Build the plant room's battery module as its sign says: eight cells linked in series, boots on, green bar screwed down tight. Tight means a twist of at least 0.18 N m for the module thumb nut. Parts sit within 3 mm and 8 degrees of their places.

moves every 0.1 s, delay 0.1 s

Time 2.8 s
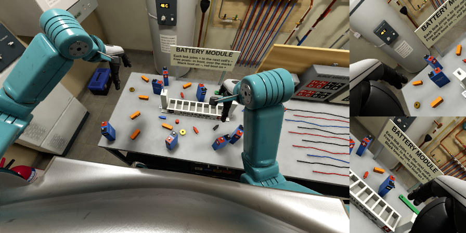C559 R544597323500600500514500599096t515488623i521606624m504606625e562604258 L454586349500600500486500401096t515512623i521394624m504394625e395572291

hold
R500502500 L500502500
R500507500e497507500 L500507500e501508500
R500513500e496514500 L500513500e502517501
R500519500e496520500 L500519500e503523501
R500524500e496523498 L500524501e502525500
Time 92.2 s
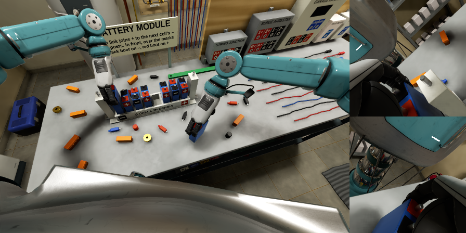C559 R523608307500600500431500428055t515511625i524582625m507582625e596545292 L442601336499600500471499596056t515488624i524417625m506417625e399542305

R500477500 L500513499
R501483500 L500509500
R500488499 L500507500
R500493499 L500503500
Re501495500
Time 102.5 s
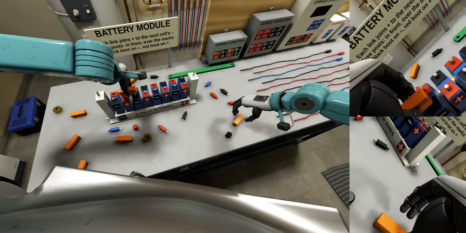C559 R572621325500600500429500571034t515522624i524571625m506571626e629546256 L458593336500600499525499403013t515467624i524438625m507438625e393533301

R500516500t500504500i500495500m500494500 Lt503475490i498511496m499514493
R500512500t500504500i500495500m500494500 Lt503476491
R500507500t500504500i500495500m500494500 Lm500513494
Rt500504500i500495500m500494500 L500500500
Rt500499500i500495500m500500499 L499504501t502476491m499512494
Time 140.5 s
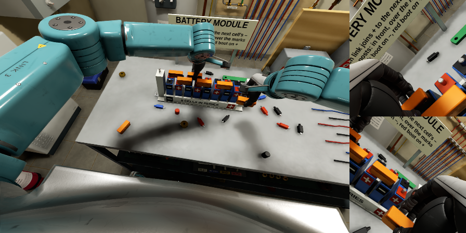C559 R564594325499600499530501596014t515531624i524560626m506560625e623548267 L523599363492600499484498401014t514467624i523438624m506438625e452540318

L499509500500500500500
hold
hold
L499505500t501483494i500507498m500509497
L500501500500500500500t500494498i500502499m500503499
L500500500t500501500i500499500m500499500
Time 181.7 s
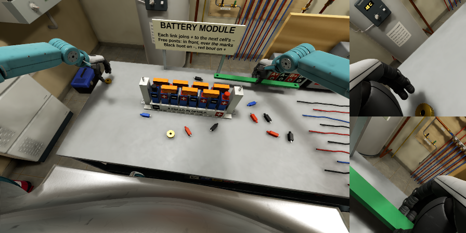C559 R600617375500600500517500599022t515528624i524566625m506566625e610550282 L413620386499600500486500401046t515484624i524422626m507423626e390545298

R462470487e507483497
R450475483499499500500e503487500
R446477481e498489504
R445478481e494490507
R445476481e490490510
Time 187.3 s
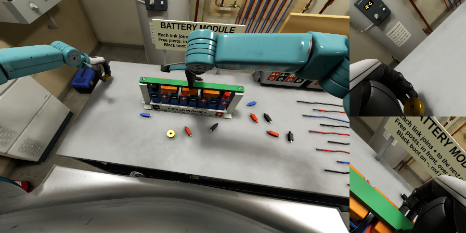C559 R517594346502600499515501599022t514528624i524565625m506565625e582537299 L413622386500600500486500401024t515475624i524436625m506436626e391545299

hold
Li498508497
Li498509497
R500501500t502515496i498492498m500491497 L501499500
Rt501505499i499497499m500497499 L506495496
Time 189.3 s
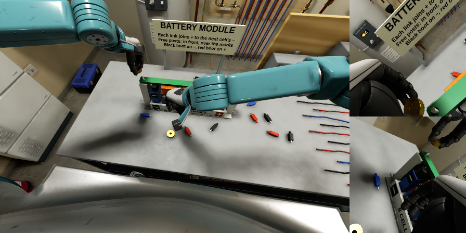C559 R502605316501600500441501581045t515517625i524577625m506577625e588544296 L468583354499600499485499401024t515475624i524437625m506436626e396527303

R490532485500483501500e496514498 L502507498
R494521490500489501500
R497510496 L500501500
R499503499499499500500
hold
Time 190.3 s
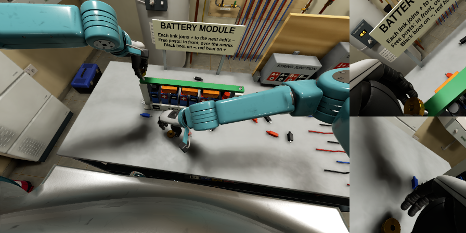C559 R497623309500600499421501562044t515517625i524577625m506577625e587553295 L471585352500600499485499401024t515475624i524437625m506436626e398528305

R500515500t500506500i500495500m500495500
R500511500t500505500i500495500m500495500
R500506500t500505500i500495500m500495500
Rt500500499i500495500m500495500
Ri499500500m500495500
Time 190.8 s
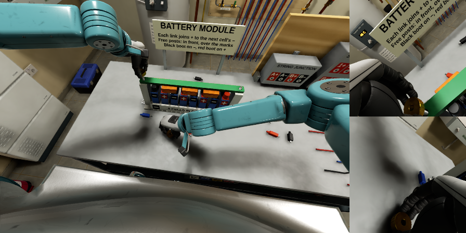C559 R497629309500600500421500562028t515526625i524569625m506569625e586558294 L471585352500600499485499401024t515475624i524437625m506436626e398528305

Rt500502500i500499500m500499500
Rt501510498i499497499m500499499
Rt501516497i499494499m500497499 L500500500
R500495500t500510498i499496499m500498499 L500504501500500501500
R500490500t501509498i500495499m500496499 L501508502499500502500
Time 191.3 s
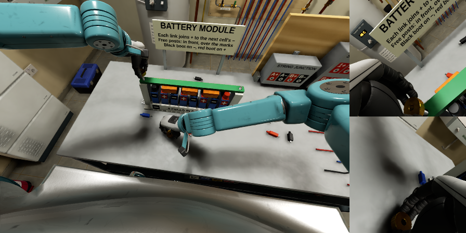C559 R497630309500600500421500562025t515528624i524568625m506567625e586558294 L471585352500600499485499401024t515475624i524437625m506436626e398528305

R500484500t501510498i499493498m500495498 L501509502
R500481500t501511497 L500508500
R500483500t502513497i499492498m500494498e501487504 L500507500
R500488500t502515496m500494498e500489503 L500507500
R500494500t502516495i499491498m500493497 L500504500
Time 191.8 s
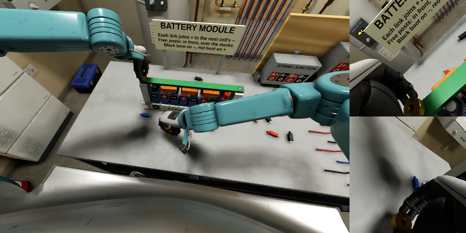C559 R497622309500600501422500562024t515528624i524567625m506567625e587553295 L471589353498600498485498401024t515475624i524437625m506436626e399530306

hold
hold
hold
R507494503
R515486507
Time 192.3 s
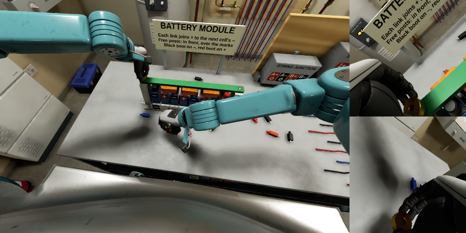C559 R497620309500600500421500562023t515529624i524567625m507566625e587552295 L471590353498600498485498401023t515475625i524437625m506437626e399530306

R527476512
R535468516
R542462520
R545460521e535456480
R548461522e534459475
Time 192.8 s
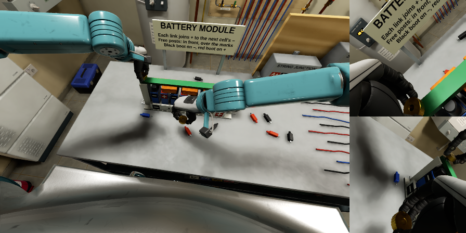C559 R510609315500600501421500562023t515529624i524567625m507566625e601539290 L471590353498600498485498401023t515475625i524437625m506437626e399530306

R550464523
R552468524
R553472524 Lt501482495i498507498m500507497
R555476526
R555481526
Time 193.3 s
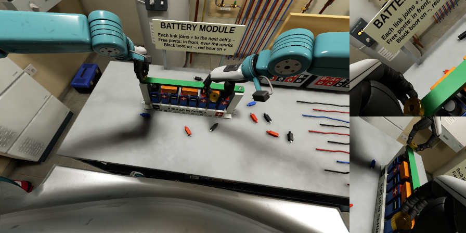C559 R539589328500600501422499562023t515529624i524567625m507566625e618524275 L471589353498600498485498401023t515475625i524437625m506437626e399530306

R551487523
R543494519500500499500
R527503512
R512510506t503516496m499493498
R502509502
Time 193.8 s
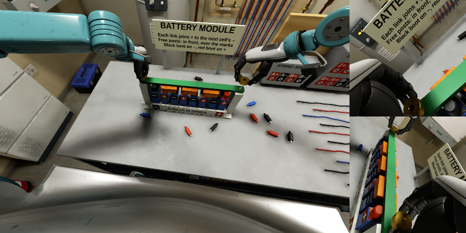C559 R563583339500600501422500562023t515529624i524567625m507566625e624526267 L471589353498600498485498401024t514475624i523437625m506436625e399530306

hold
hold
R500500500
R500501500
R500504500500500499500e499496501
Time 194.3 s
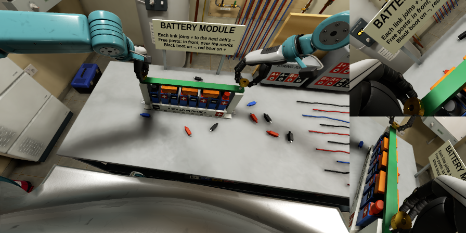C559 R563585339500600501422500562023t516529624i524568626m506566625e624527267 L471589353498600498485498401024t514475624i523437625m506436625e399530306

R499507500499500498500
R498507500
R499507500
R500507500
R501506501
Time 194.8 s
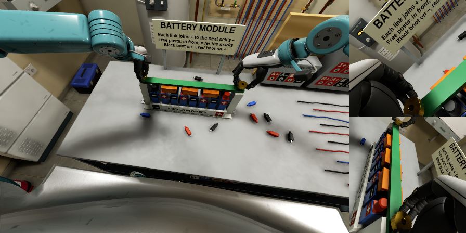C559 R563588339502600500422502562023t516529624i524568626m506566625e623527268 L471589353498600498485498401024t514475624i523437625m506436625e399530306

R500504500
hold
hold
R500503500500506500500t502518495i499490497 L499502500500509500500t501480494i499509497m500508497
R500503500500512500500t502518494i499489497m500493497 L499502500500520500500t501479494e490498492
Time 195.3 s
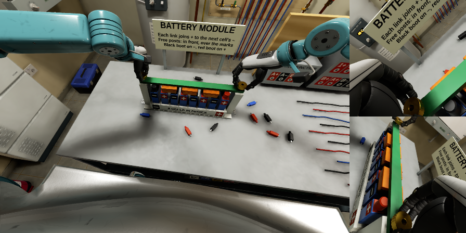C559 R563589339502600500422501563023t515528624i524567625m506566625e623527269 L471589353498600498484498401024t514475624i523437625m506436625e399530306

R500502500500517500500 L499501500500527500500
R500502500500521500500 L499501500500531499500
R500502500500523500500 L499501500500531499500
R500502500499524500500 L499501500500530499500
R500501500499525500500 L499500500500528500500
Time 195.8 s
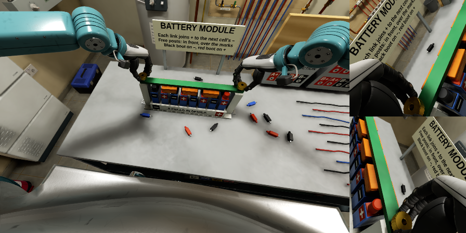C559 R563590339502600500448501586023t514528624i524567625m506566624e624525268 L471590353498600500438499421023t515474624i524436625m507436625e393531301

R500501500500526500500 L499500500500527500500
R500501500501528500500 L499500501500527499500
R499501500501530500500e491498512 L499500501500527499500
R499500500500533500500t504519495i498490497 L499500501500527500500
R499500501500535500500 L499499501500528500500e508505507
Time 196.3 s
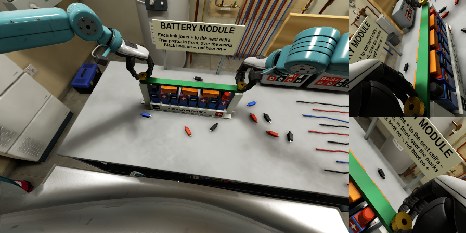C559 R563590339501600500490501600023t514528624i524567625m506566624e621524271 L471590352499600500410499456023t515474624i524436625m507436626e392532301

R499500501500537500500 L499499501500529499500
R499499501501538500500e477497524 L499499501500530499500
R499499501501533500500 L499499501499526499500
R499499501500525500500 L499498501499520500500
R499499501500514500500 L499498501500512500500
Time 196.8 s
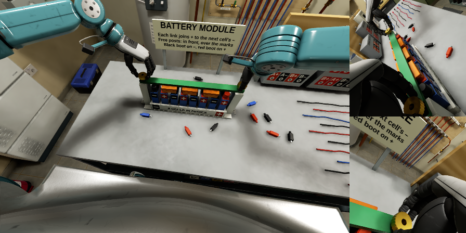C559 R563589339500600500552500585023t514528624i524566625m506566624e611523281 L471589352500600500400500504023t515474624i524435625m507435626e398536305

hold
hold
hold
R500499501500499500500t503510498i499495499m500497499 L500498501500498500500t500490498i499506499m500505499
R500498502500497500500t500501500i500500501m500499500 L500498501500497500500t500499500i500501500m500501500
R499499505500496500500t500499500i500501500m500501500 L503498503500497500500t500501500i500499500m500499500
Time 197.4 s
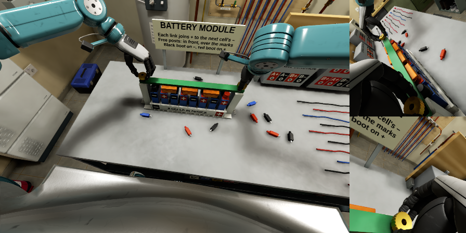C559 R563589339500600500562500579023t514528624i524567625m506566625e609523284 L471589352500600500401500514024t515474624i524435626m507435626e400537307

R498500509500496500500t500499500i500502500m500502500 L506500506500497500500t500501500i500498500m500499500
R498500513500493500500t501499499i500503499m500503499 L510500509500494500500t500501499i500497499m500497499
R499501516500489500500t502500499i500504500m500503500 L513501509500491500500t499500500i500497500m500496500
R503501518501487500500t502498499i500505500m500505500 L517500507500489500500t499502499i500493500m500492499e507494504
R507501519501487500500t501501499i500503500m500504501 L520500504500488500500
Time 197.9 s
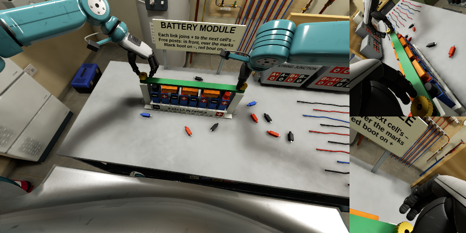C559 R562589342500600499554501584034t514520625i524569625m506568624e610524283 L473589355500600500400500506032t515480625i525433625m507433626e402536308

R510501517500486500500t499504499i500502500 L520500500500487500500t502498499i499496500m499496500
R512501512500486499500t497507499 L518500496500487500500t505495500
R512501505500486500500t495506499m500501500 L512500492500488500500
R510501498500486500500t493504499 L506500489500488500500t508497500m500501500
R507501491500486500500t494501500e515499485 L497501488500487500500
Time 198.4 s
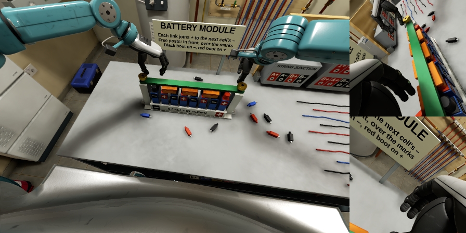C559 R565590351500600500530500595035t519522624i524573625m506573625e613525280 L482589356500600500402500482038t511480624i524427626m506426626e403534308

R503501486500485500500t495498500e514498484 L489501490499487500500t506502501e483492489
R499501482500485500500t496495501 L484502492499487500500t504504501
R495501480500486500500t498492501 L481502494500487500500t501508502
R490502481499486500500t501491502 L479502498500487500500t497510502
R487501486499485500500t504491502 L479502503500488500500t495511501
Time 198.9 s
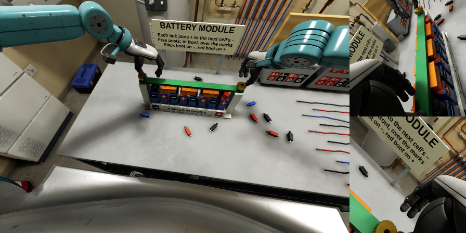C559 R567589344500600501505499600032t510526623i524573625m506573625e619524273 L477589351500600500408500460033t522474624i524427626m506427626e396530304

R485501492499486500500t506493502 L484501509500488500500t493509501
R485501498500486500500t506496501 L491501512499488500500t494504500
R486501504500486501500t504500500 L499500514499487500500t497497500
R488501510500486501500t501503499 L504500515500487500500t499495500
R490500515500487500500t500504499e491495510 L508500515501488500500
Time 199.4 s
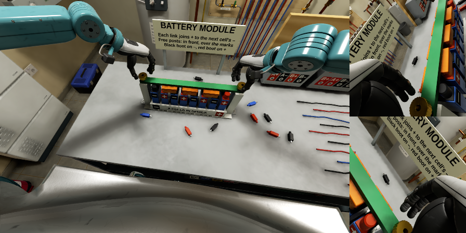C559 R561590341500600500482500598041t515516625i524573625m506573625e620525272 L471589355500600500418500442043t516485625i524427626m506427626e394529302

R492500517500487500500t500507499 L512501515500488500500t501493499
R497500518500486500500t498509499 L515501511500488500500t503491499
R503501515500486500500t496509499 L516501505500488500500t505490499
R507500509501486500500t494506499 L513500499500488500500t506493499
R509500502501486500500t495502500 L508500493500487500500t506497500
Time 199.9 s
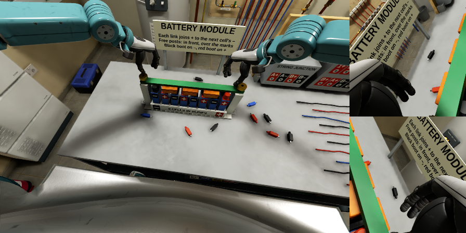C559 R556590348500600499458501591037t519521624i524573625m506573625e617525277 L476590362500600500433500425038t511480624i524427626m506427626e401528306

R511500496500487500500t496499500 L501500488501487500500t503500500
R512501491500487500500t498498501 L496500486501488500500t500503501e496495497
R511501485500486500500t499495501 L492501485500488500500t499506501
R509501481499486500500t500492501 L488501484499487500500t497509502
R504501480499486500500t502490502 L483501487499487500500t495512502
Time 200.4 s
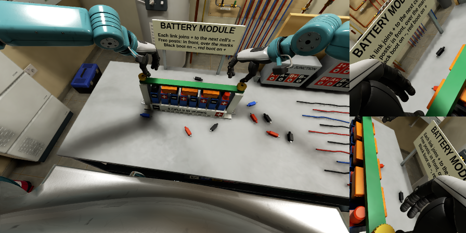C559 R561590347500600501435500576030t511528623i524573625m506573625e620527272 L477589357500600501454501411029t519471623i524427626m506427626e400526306

R498501481499486500500t505491502 L481501492500488501500t493512501
R493501486500487500500t506494501 L481502500500488501500t491509500
R488501492500487500500t505497500 L486502507499488500500t493505499
R485500496500486500500t502501499e493501510 L491501512499488500500t498500500
R483500500499486500500t501503499e490499513 L494500515500488500500t502496500
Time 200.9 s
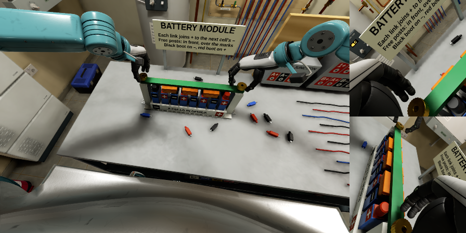C559 R560590339500600500418500558041t515517625i524573625m506573625e623530270 L470590355500600500475500403043t513484625i524427626m506427626e396527304

R482500504500487500500t501506499 L497500518500488500500t503494500
R482500508500487500500t499509499 L501500519500488500500t504492500
R487500511500486500500t496510499 L506500516500488500500t505491500
R495500512500486500500t495508500 L510500511500488500500t507491500
R502501509500486500500t494504500 L511501504500488501500t508494499
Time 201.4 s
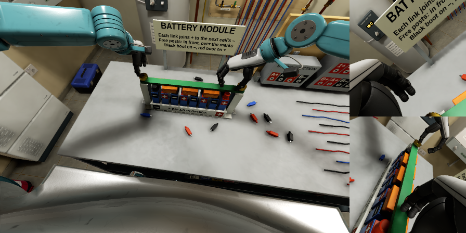C559 R552590340500600500407500538039t520519624i524573625m506573625e616532278 L468590363500600500495500400042t510483625i524427626m506427626e402528308

R507500506500486500500 L510501496501488501500
R512500502500487500500t499498500 L507500490501487500500t502501500e512497506
R516501500500487500500t500495501 L505500486500487500500t498504501e511496505
R519501496500486500500t501492501 L503500482500488500500t497507501e507496503
R520501491500486500500t503490502 L500500479500488500500t495510501e505499502
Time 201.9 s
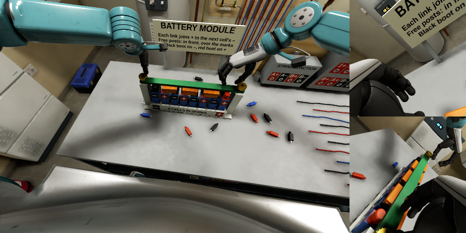C559 R555590343500600500401500511029t512529623i524573625m506573625e612535282 L472590361500600500520500402030t519472623i524427626m506427626e410526311

R516501487500487499500t504489501 L495501480499488501500t493512501
R509501485500487499500t507492501 L490501484499488501500t491511501
R501501485500487499500t506495500 L486501492499488500500t492507500
R496500487499487500500t503500500 L485501499500488500500t495503500
R491500488499486500500t500503500e496498503 L485500505500488500500t501497500
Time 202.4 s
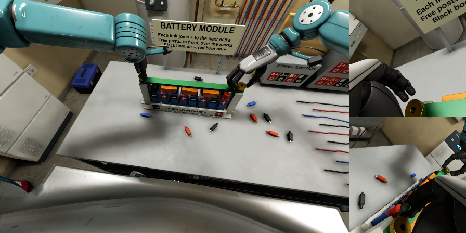C559 R561590338500600500401500485041t516516625i524573625m506573625e613536281 L469590354500600500542500409042t513484625i524427626m506427626e410527312

R486500489500486500500t498504500e492497508 L486500509500488500500t503495500
R482500491500487500500t498506500 L487500513500488500500
R481500496500487500500t497509499 L489500516500488500500t505492500
R485500502500486500500t494509499 L496500517500488500500t507491500
R490501507500486500500t491508499 L502500514500488500500t509491500
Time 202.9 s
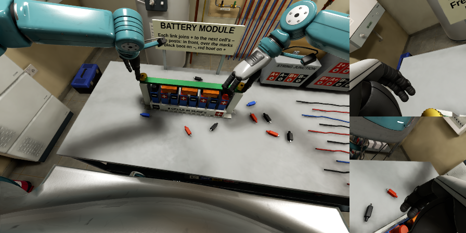C558 R555590332500600500408500462041t521517625i524573625m506573625e610536285 L462590358500600500561500421043t509484624i524427626m506427626e410528312

R497501509500486500500t492503499 L508500508500487500500t509495500
R503501510500486500500t497499500 L512500501500487500500t506498500
R509500511500486500500t501496500 L513500495500488500500t500502500e521499507
R514500511500486500500t502494501 L514501491500488500500t498505500e520498506
R518500509500487500500t503492501 L513501487500488501500t495507501e519497505
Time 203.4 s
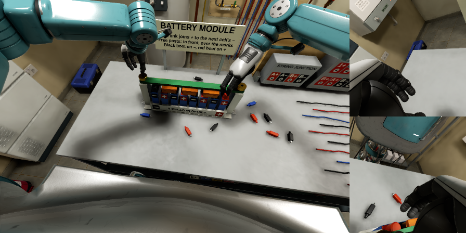C559 R553590336500600500419500441031t512527623i524573625m506573625e600537291 L465590361500600500576499435032t519474624i524427626m506427626e419528315

R520500505500487500500t504491501 L512501483500488501500t494509501e515494503
R519500498500487499500t506492501 L506500482500489500500t493510501e513489502
R514500493500487499500t506495501 L499500482500489500500t491508500e507487500
R509500489500487499500t505498501 L493500487500488500500e504487499
R505500486500487500500t501501500 L488500491499488500500t497501500e499489498
